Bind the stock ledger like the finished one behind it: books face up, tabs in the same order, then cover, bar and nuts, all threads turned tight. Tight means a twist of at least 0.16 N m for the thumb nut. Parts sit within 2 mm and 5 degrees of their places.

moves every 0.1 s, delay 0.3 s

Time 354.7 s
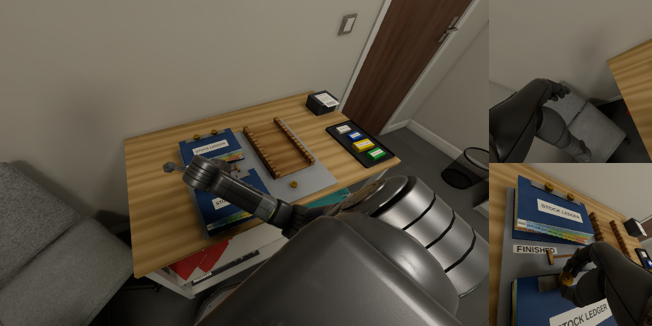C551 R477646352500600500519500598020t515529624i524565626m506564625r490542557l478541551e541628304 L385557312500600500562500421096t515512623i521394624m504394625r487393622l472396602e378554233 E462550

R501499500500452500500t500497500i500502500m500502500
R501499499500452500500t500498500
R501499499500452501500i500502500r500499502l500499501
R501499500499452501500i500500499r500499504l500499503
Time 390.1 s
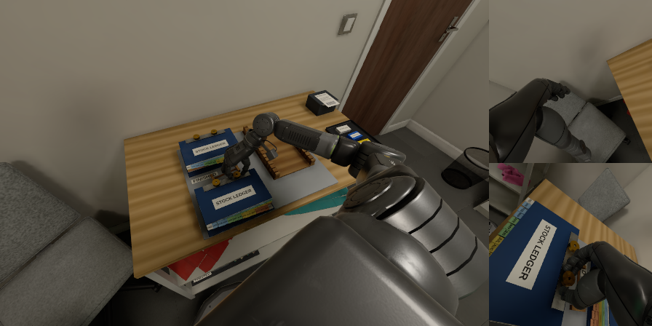C551 R495646361501600500407501463027t515526624i524568626m507568626r490541563l479538557e580595331 L385557312500600500562500421096t515512623i521394624m504394625r487393622l472396602e378554233 E462550

R500498498500450499500t500503501i500495500m500495500r500499501e459491517
R500498499500474499500r500499501
R501499500500506499500t500502499i499498499m500499499l501500500
R501500499501534500500t501511497i499495498m500497498r500500498l501500499
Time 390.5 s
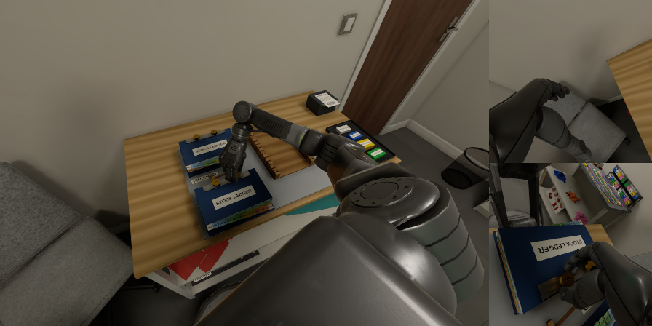C551 R495646361499600500474500403027t515526624i524568626m507568626r490541565l478539559e557595341 L385557312500600500562500421096t515512623i521394624m504394625r487393622l472396602e378554233 E462550

R502500499501552500500t502519494i498491497m499493497r500500497l501500497
R502499499500561500500t503524492i498489496m499491496r500500497
R501499498500562500500i498488496m499491496r500500497l501500497e554494479
R501499498500562500500t506524492i499486496m500490496r500500497
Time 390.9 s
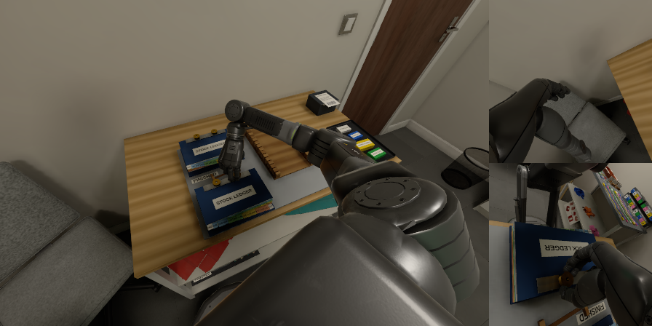C551 R495646361500600500469500405021t514528624i524564625m507564624r490540566l479539559e560594340 L386557312500600500562500421096t515512623i521394624m504394625r487393622l472396602e378554233 E462550

R501498498500560500500t506523492i499487496r500500497l501501498
R500498498500556501500t506521493m500491497r500500497l500500498e534496479
R500498497501553501500t506518494i498489497m500492497l500500498e521516473
R499498496501554501500t506517495i498490497m500493497r500501497l500501498e505543461
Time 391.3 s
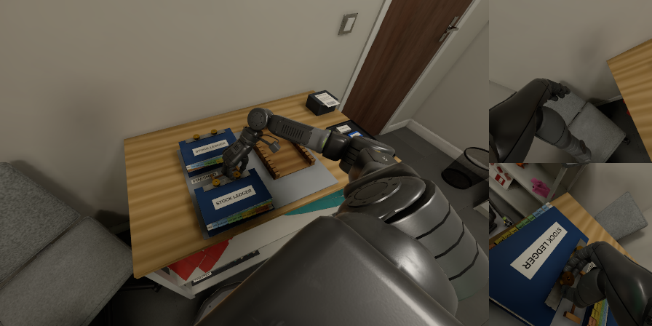C551 R495646361501600500409501458018t512530623i524564625m506563624r490540562l479539555e579593333 L385557312500600500562500421096t515512623i521394624m504394625r487393622l472396602e378554233 E462550

R499499497501558501500t506514496i498491498m500494498e489556455
R500499497500561500500t506513497i498492498m499495498l500501499
R500499497500562500500t506512497r499501499l500501499e462551464
R499499498501563500500t505511497
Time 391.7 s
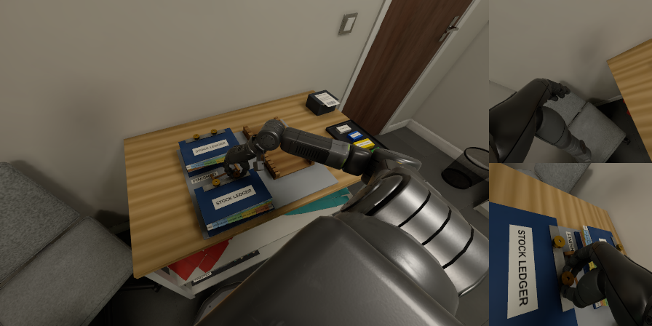C551 R495646361500600500408501539018t513530624i524564625m506563624r490541558l479540552e587604318 L385556312500600500562500421096t515512623i521394624m504394625r487393622l472396602e378554233 E462550

R499499498501563500500t505510497i499492497m500496498r500501499l500501499
R499498498501563499500i499492498m500496499r500501499
R499498498500560499500t503508498i499494498m500497499
R499498498500538499500t501503500i499498500m500499500
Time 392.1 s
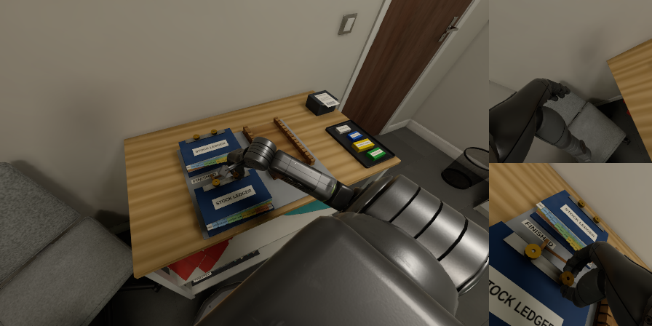C551 R495646361500600499456500590019t514530624i524564626m506563624r490542557l479541551e576619308 L385557312500600500562500421096t515512623i521394624m504394625r487393622l472396602e378554233 E462550

R499499498501512500500t499500500i499500500m500501500r500499501l500500501e486502501
R500499499501480500500t500499500i500501500m500501500
R501499499500456500500t501498500i500501500m500501500
R501499499500442500500t501498500i500502500m500502500
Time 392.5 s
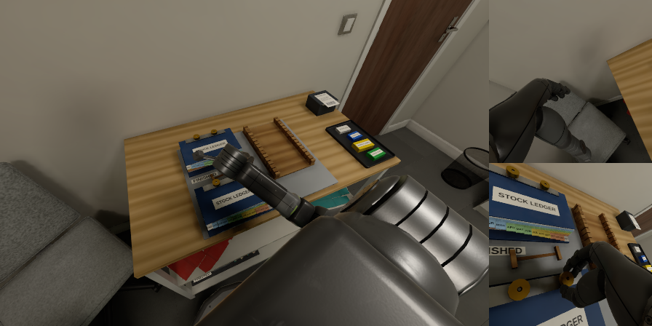C550 R495646361500600499528501596020t514529624i524565626m506563625r490542556l478542551e553629302 L385557312500600500562500421096t515512623i521394624m504394625r487393622l472396602e378554233 E462550

R500499499500439500500t500498500e564465520
R500499499500438500500m500501499
R500498500500439501500
R500498500500441501500
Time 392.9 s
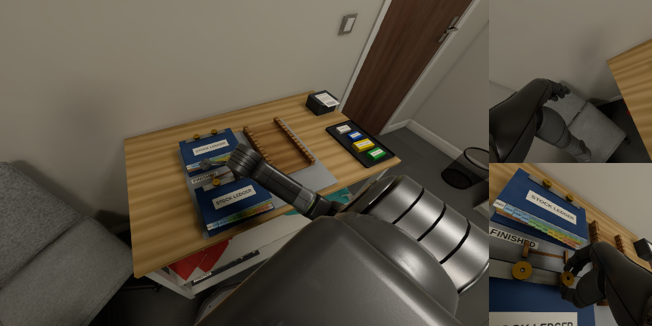C550 R495646361500600500482500598025t515527624i523567626m505566625r490541557l478542552e568624305 L385557312500600500562500421096t515512623i521394624m504394625r487393622l472396602e378554233 E462550

R500498500500442501500
R500498500499444501500i500501500r500500501l501499500e504458536
R500498501499444501500m500500501r500500502l500500501e492466536
R501498502500443501500l500500501
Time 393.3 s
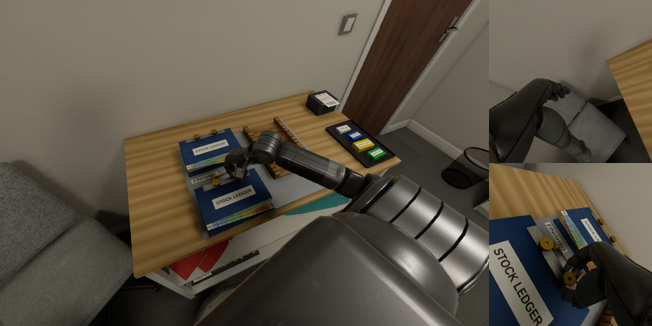C551 R495646360501600500415501553027t514526624i523568626m505567624r490541557l478542552e586606317 L385557312500600500562500421096t515512623i521394624m504394625r487393622l472396602e378554233 E462550

R500499501500441501500r500500502l500500502
R499498499499439501500m501500500r500498503l501498504
R498498498499439500500t501500500i500499499m501501500r500498503l501498504e448501524
R499498498500439500500r500498503l500500503
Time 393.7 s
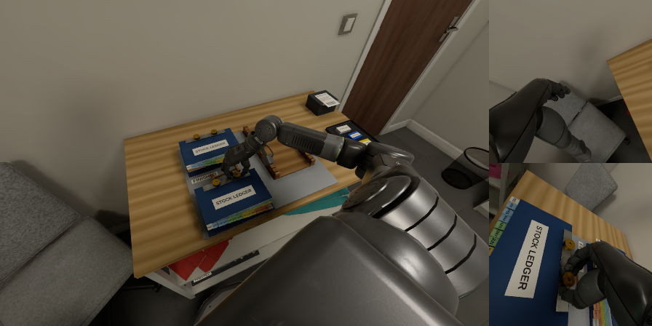C551 R495646361501600500402501480027t514526624i523569626m505567625r490541559l478541553e584594330 L385557312500600500562500421096t515512623i521394624m504394625r487393622l472396602e378554233 E462550

R499498499500438500500r500500502l500500502
R500498499500451499500t500505500i500496500m500496500r500501504l500499503
R500498499500477499500
R501499499501509499500i500496500m500496500
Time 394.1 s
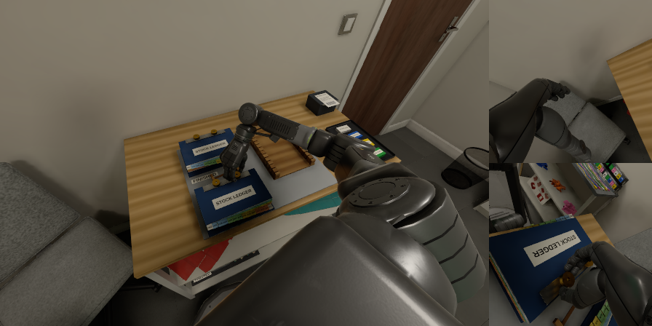C551 R495646361499600500448500415027t515526624i523568625m506568625r490539562l478540557e566595338 L385557312500600500562500421096t515512623i521394624m504394625r487393622l472396602e378554233 E462550

R501500498501537499500t500505499i500499500e530502492
R501500499500554500500t501516495i499494498m500495497r500500498l501501498
R502499499500561500500t504525491i499490496m499491495r500500497
R501499498500562500500t505522492i499492497m499492496r500500497l501501497
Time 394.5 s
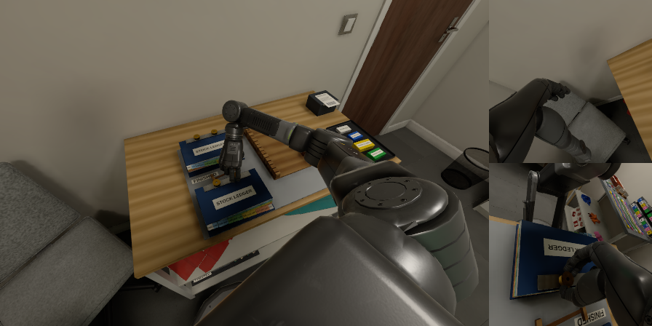C551 R495646361500600500482500402022t515528625i523565625m506564625r490540566l478539560e557594341 L386557312500600500562500421096t515512623i521394624m504394625r487393622l472396602e379554232 E462550

R501498498500562500500t506520493i499490497m499491497r500500497
R500498498500559501500t506521493i498489497m500490497r500500497l500500498
R500498497500556501500r500500497l500500498e533495480
R499498496501553501500t505520494r500500497l500500498e520515473
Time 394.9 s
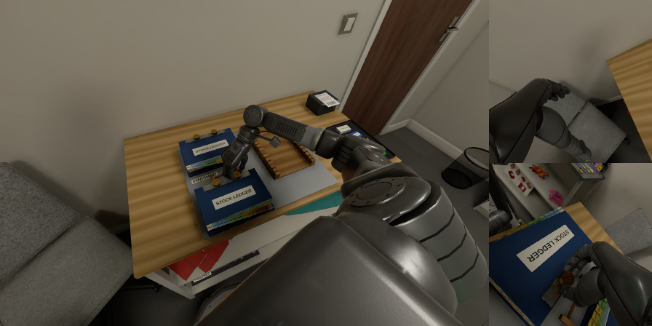C551 R495646361501600500418501442018t513531623i524565625m506564624r490540563l479540557e575594334 L385557312500600500562500421096t515512623i521394624m504394625r487393622l472396602e378554232 E462550

R498498496501552501500t505519494m500491497r500500497l500501498e503542462
R499498497501555501500t505517495i499490498m500493497l500501498e489555457
R500499497500559500500t505516495i499492498r500501498l500501498
R499499498500562500500t505515496i499493498m500495498l500501498
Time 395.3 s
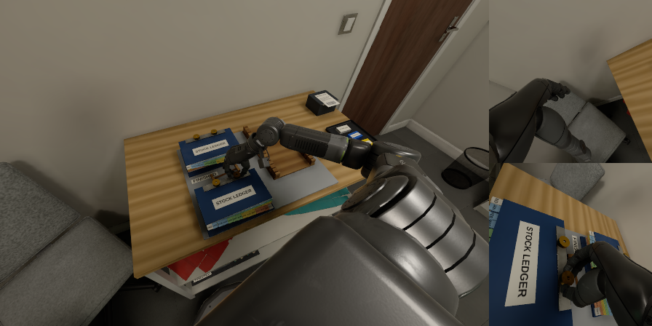C551 R495646361501600500401501515018t514531624i523565625m506563625r490540560l479540555e588593326 L385557312500600500562500421096t515512623i521394624m504394625r487393622l472396602e378554233 E462550

R499498498501563500500t504513497
R499498498501562500500t504512497i499493498r499501499
R499498498501562500500m500495498
R498498499500560499500m500496498r500501499
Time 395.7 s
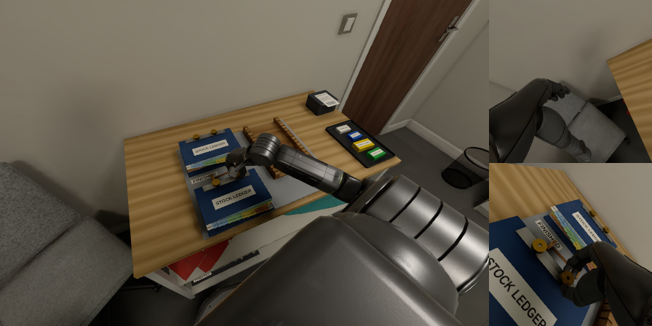C551 R495646361500600499448501585019t514530624i523565625m506563625r491541557l478542552e576618309 L385557312500600500562500421096t515512623i521394624m504394625r487393622l472396602e378554233 E462550

R498498498500542499500t503511497i499494498r500502499
R499498499501520499500m500496499
hold
Rt504513496i499492498m500494498
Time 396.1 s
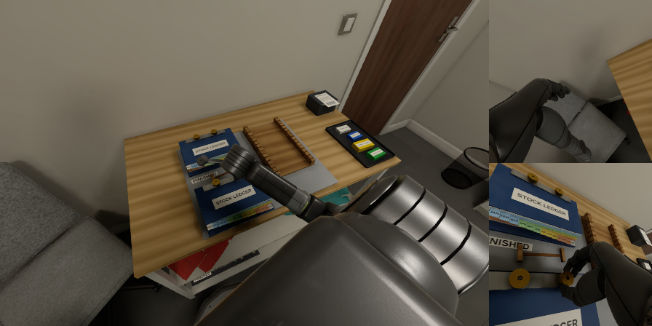C550 R495646361499600499516501599019t515530624i523565625m506563625r490542556l478542551e557627304 L385557312500600500562500421096t515512623i521394624m504394625r487393622l472396602e378554233 E462550

R499498499
R499498499500499500500t502507498i499496499m500497499
R499498499500496500500t500501500i500499500m500499500
R500499500500484500500t500499500i500501500m500501500
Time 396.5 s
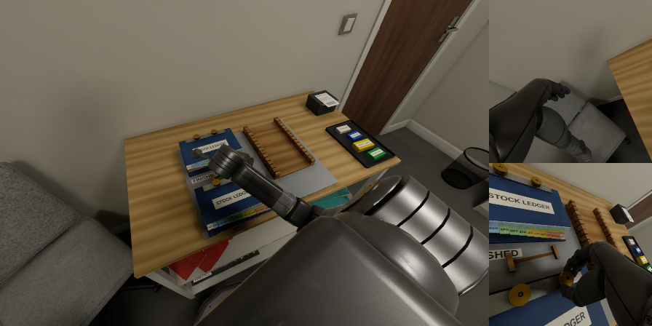C550 R495646361500600500533500594019t515530624i523565625m507564625r490543556l478542551e551628303 L385557312500600500562500421096t515512623i521394624m504394625r487393622l472396602e378554233 E462550

R500499500500464500500t500498500i500501500m500502500
R500499500500447500500t500498500i500502500m500502500e560479511
R501499499500440501500t500498500i500502500m500502500
R502499499499439501500i500501500
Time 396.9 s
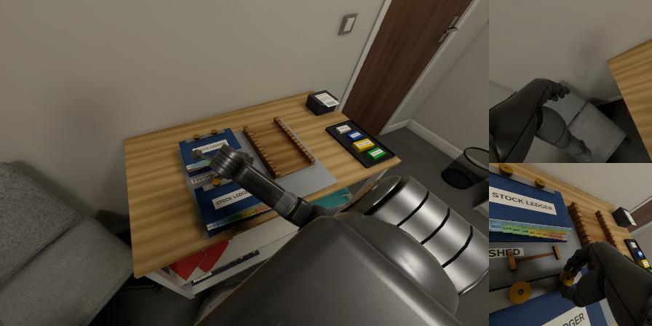C551 R495646361501600500526500597022t515529624i523567625m506565625r490543556l478542551e554628303 L385557312500600500562500421096t515512623i521394624m504394625r487393622l472396602e378554233 E462550

R501499499499438501500i500499500
R501498499500439501500t500499500m500501500r500499502l500499501
R500498500500441501500
R500498500500443501500l500500501e512452538
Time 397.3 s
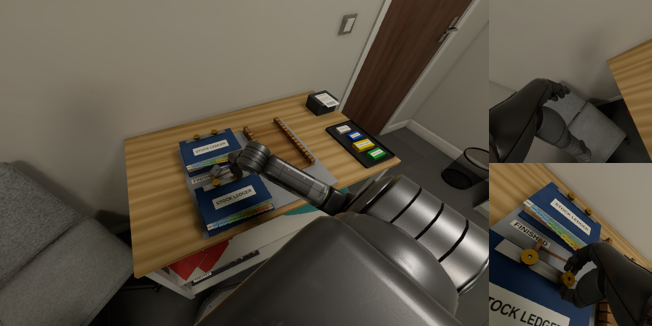C550 R495647361501600500452501588026t515526624i523568625m506567625r490543556l478542551e577618309 L385557312500600500562500421096t515512623i521394624m504394625r487393622l472396602e378555233 E462550

R500499501499445501500r500498503l501499504e498461537
R501498502500446501500i500501500r500497504l500499503
R500498501499444501500r500499506l500500503
R499498499499441500500l500500503
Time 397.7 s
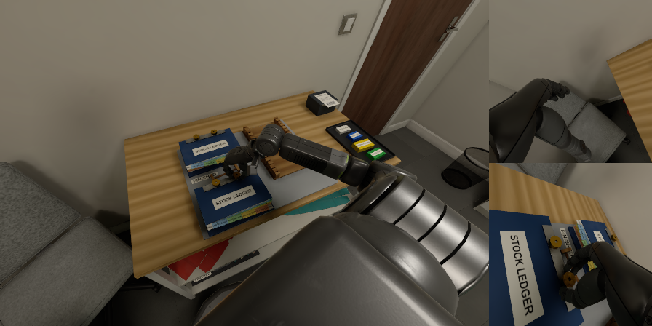C551 R495647360501600500402501518027t515526624i523567625m506568625r490542558l478541552e587595326 L385557312500600500562500421096t515512623i521394624m504394625r487393622l472396602e378554233 E462550

R499498498500439500500r500501503l500500502
R499499498500439500500r500500502l500500502
R500499499500438500500
R500498499500441500500t500502500i500498500m500497500r500500501l501499502e450492519
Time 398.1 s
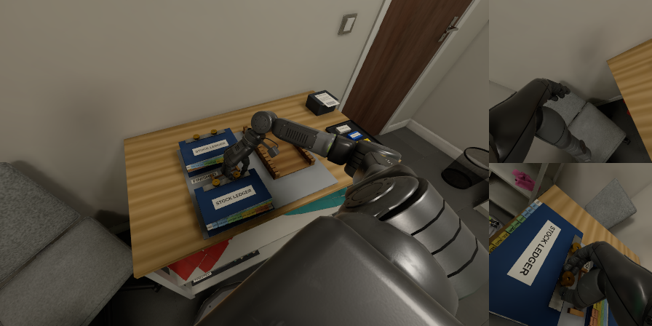C551 R495646361501600500412500453028t515526624i523568625m506568625r490540564l478540556e578595332 L385557312500600500562500421096t515512623i521394624m504394625r487393622l472396602e378554233 E462550

R500498499500461499500t501503499m500498499
R500498499500489499500t502516496i499492498m499493497r500500499l501499499
R501500499500522499500t503528490i498486496m499487495r500500497l500500497
R502499499500545500500t504534485i498483494m499485494l501500497
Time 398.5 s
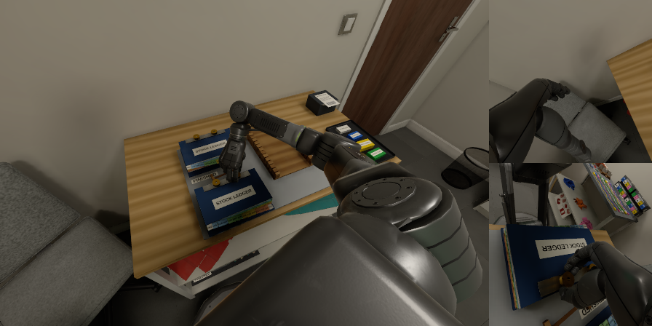C551 R495646361499600500474500403027t515526624i523568625m506568625r490540566l478540559e559595340 L385557312500600500562500421096t515512623i521394624m504394625r487393622l472396602e378554233 E462550

R502499498500558500500t504532486m500489495r500500497l501501497e550501484
R502499498500562500500t505530488m500489496r500500497
R501499497500562500500t506527490i498486496m500490497r500500497l500500498
R501499498500562500500t507523492i498488497m500491497r500500497l500500498
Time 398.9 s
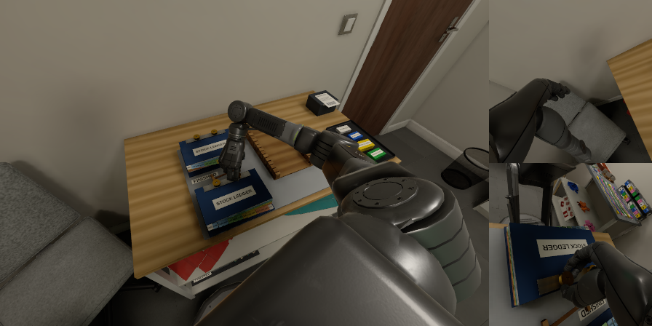C551 R495646361500600500460500408017t514531623i523565625m505562623r490540563l479539557e562595339 L386557312500600500562500421096t515512623i521394624m504394625r487393622l472396602e378554232 E462550

R500499498500558500500t507520493i498490497m500492497l500500498
R500499497500555500500t506516495i499492497m500494497r500501497l500501498e528504477
R499499496500553501500t505513497i499493498m500496499l500501498e513528468
R499500496500554501500t505511497e501542463
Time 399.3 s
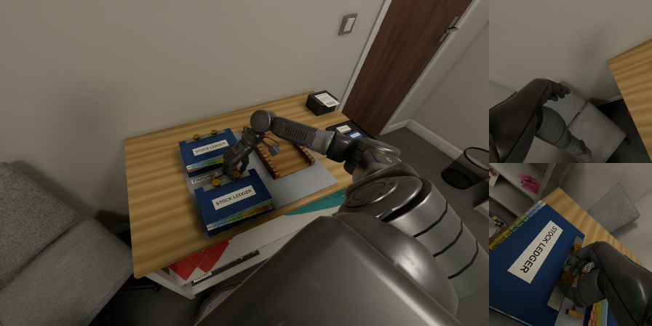C551 R495646361501600500406501467017t512531623i524565625m506563624r490540560l479540554e582593332 L385557312500600500562500421096t515512623i521394624m504394625r487393622l472396602e378554233 E462550

R500499497501556500500t505513496r499501499l500501499e489545465
R499499497501560500500
R499499498501563500500t505514496i498492498m500495498r500502499
R499499498500564500500
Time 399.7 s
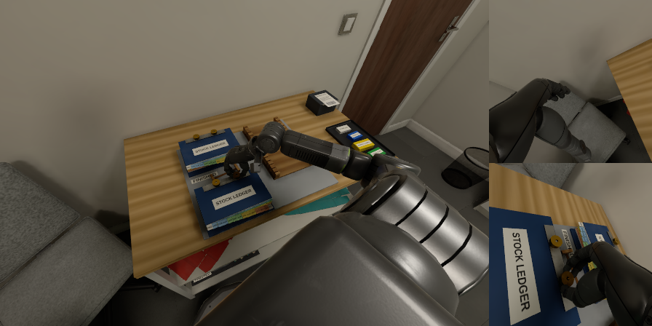C551 R495646361500600499411500546019t514530624i524565625m506563624r490541557l478541551e587604318 L385557312500600500562500421096t515512623i521394624m504394625r487393622l472396602e378554233 E462550

R499499498500563500500t505515496m500494498
R499499498501563500500t505516495i499491497
R498499498501553499500t503510498i499494499m500497499
Rt500502500i500499500m500499500
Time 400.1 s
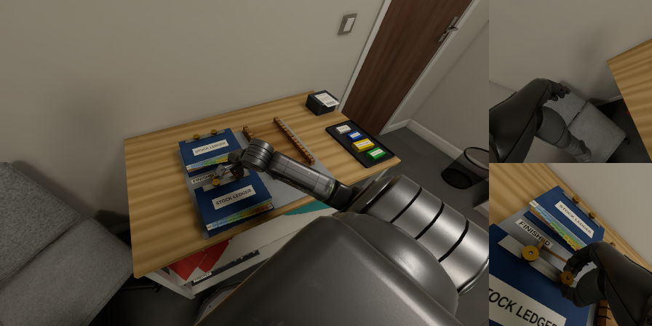C550 R495646361500600499464501593019t515530624i523565625m506563624r490543556l478542551e575618310 L385557312500600500562500421096t515512623i521394624m504394625r487393622l472396602e378554233 E462550

R499499499501499500500t500499500i500501500m500501500
R500499500500469500500t500498500i500501500m500501500e537489507
R501499500500449500500t501498500i500502500m500502500
R501499500500440500500
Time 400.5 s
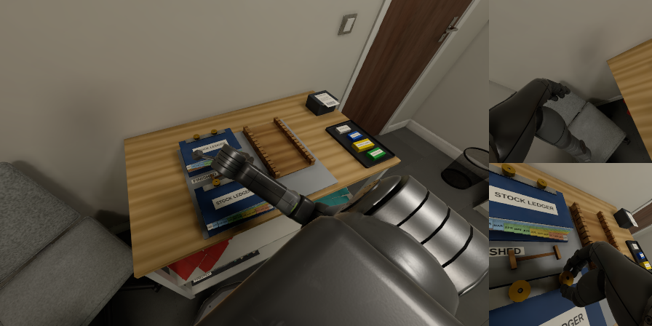C550 R495646361500600500529500596020t514530624i523566626m506564624r490543556l478542551e554627305 L385557312500600500562500421096t515512623i521394624m504394625r487393622l472396602e378554233 E462550

R500499499500439501500
R500498499500439501500t500500499m500500499
R500498499500440501500
R500498500499444502500
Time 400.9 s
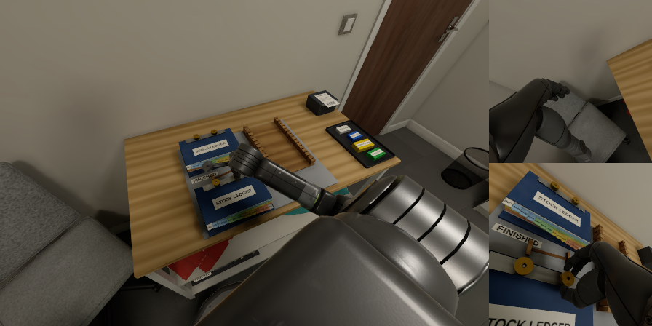C550 R495647361502600500463501593025t515527624i524568626m506566625r490543556l478542551e577616311 L385557312500600500562500421096t515512623i521394624m504394625r487393622l472396602e378554233 E462550

R500497500499448502500e512459530
R500497501500449501500m500499500
R500498501500448501500e488476529
R500499500499446501500
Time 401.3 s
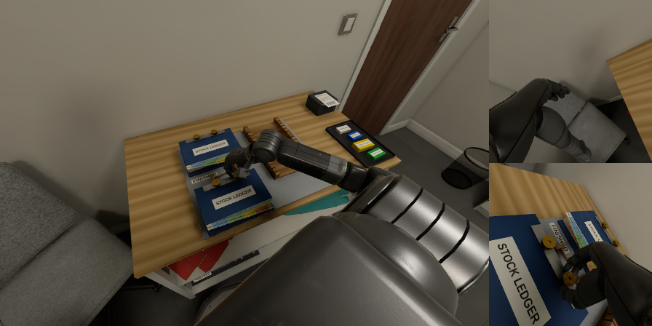C551 R495647360502600500412501547025t515527623i524569626m506567624r490543556l478542551e587602319 L385557312500600500562500421096t515512623i521394624m504394625r487393622l472396602e378554233 E462550

R500498500500443501500
R499498498500440501500
R499498498500439500500
R499498499500439500500
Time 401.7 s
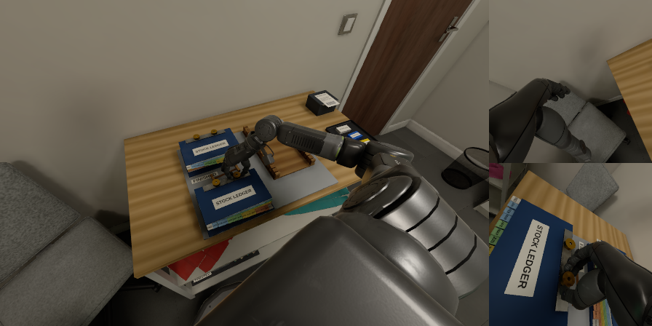C551 R495647361501600500402501479025t515527623i524569626m506567624r490543556l478542551e584593330 L385557312500600500562500421096t515512623i521394624m504394625r487393622l472396602e378554233 E462550

R499498499500438500500
R499498499500451500500t500497501i500497500m500502501r500497510l501497509
R500498498500477499500t501512498i499491498m500495499r500498509l501497508
R501499499501509499500t503528491i498484495m500488496r499499504l500499503
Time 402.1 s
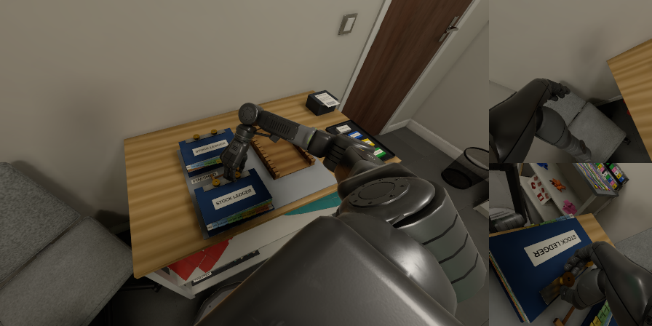C551 R495646361500600500448500415025t515527623i524569626m506566624r490543556l478542551e565595338 L385557312500600500562500421096t515512623i521394624m504394625r487393622l472396602e378554233 E462550

R502500499501537499500t505538482i498480492m499482492r500500497l500500497e530502492
R502500498500554500500t505534484i498482493m499487494r500500497l501500497
R502499498500562500500t506532486i497482494m500487495r500500497l501501498
R501499498500563500500t507529489i497484495m501488496r500500497l501501498
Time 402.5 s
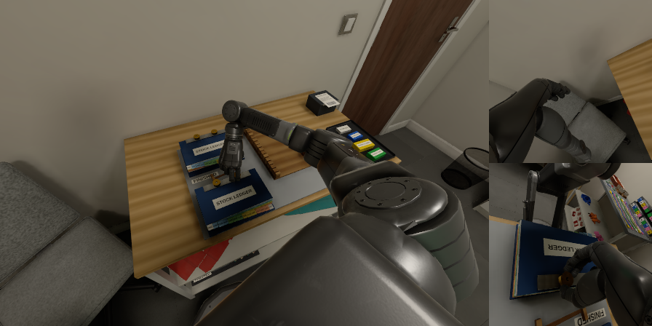C551 R495646361500600500482500402019t515530623i523565625m506563623r490540564l479539558e557595341 L386557312500600500562500421096t515512623i521394624m504394625r487393622l472396602e379554232 E462550

R501499498500562500500t508525490i497486495m500490496l500501498
R501499498500561500500t508520493i498489497m500492497r500501497l500500498
R500499497500559501500t507515496i498491498m500494498l500501498e532504474
R499499496501557501500t506511497i498493498m500496499e516529464
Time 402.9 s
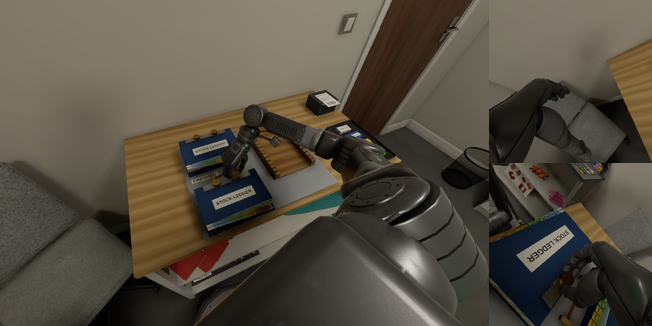C551 R495646361501600500419501442017t512531623i524564625m506563624r490540560l479540554e575595334 L385557312500600500562500421096t515512623i521394624m504394625r487393622l472396602e378554232 E462550

R499499496501557501500t505510498m500497499r499501499l500501499e499550455
R500499497500559501500t505509498i499494498e485554456
R500499497500562500500t506511497i499493498r500501499
R500499498501562500500t506512497i499492498m500496499r500501499
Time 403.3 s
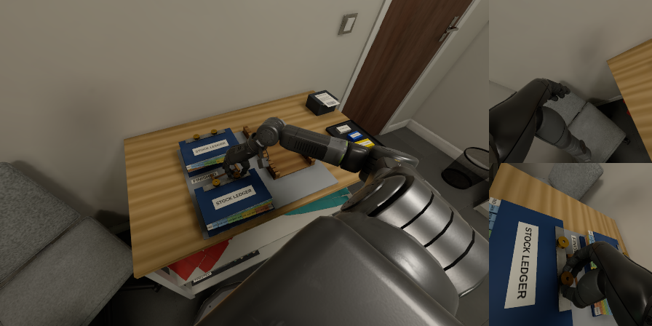C551 R495646361501600500401501517019t513530624i524564625m506563624r490541557l479541552e588597324 L385557312500600500562500421096t515512623i521394624m504394625r487393622l472396602e378554233 E462550

R499499498501563500500t505513496i498491497m500495498
R499499498501563500500t505515496i498490497m500494498
R499499498501563500500m500495498r500501500
R498499498501555500500t504516495
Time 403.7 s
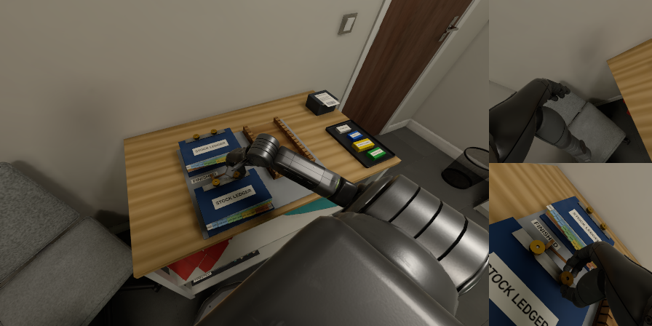C551 R495646361500600499444501583019t515530624i524565625m506563624r490542556l478541551e578616310 L385556312500600500562500421096t515512623i521394624m504394625r487393622l472396602e378554233 E462550

R498498498501535500500
hold
hold
hold
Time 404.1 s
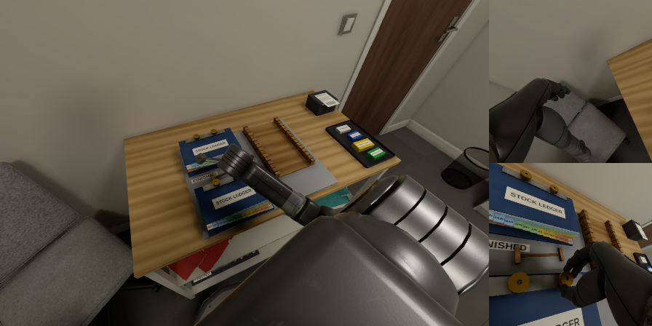C550 R495646361500600500521500598018t516530624i523565625m506562624r490543556l478541551e554628302 L385556312500600500562500421096t515512623i521394624m504394625r487393622l472396602e378554233 E462550

R499499499500498500500t504513496i499490497
R499499499500491500500t502506498i499496499m500498499
R500499500500473500500t500499500i499500500m500501500
R500499500500454501500i500501500e554484509
